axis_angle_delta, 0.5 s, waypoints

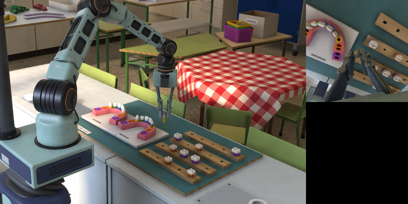R 572 64 143, 0 -1 -100, 67 -74 1, 17. Base. Camera -650 -1184 882, 63 68 -37, 74 -67 2

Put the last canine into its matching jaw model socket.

position: -0.7 6.6 -0.9; rotation: 0.08 -0.01 -1.00 7.8; gripper: 1.1
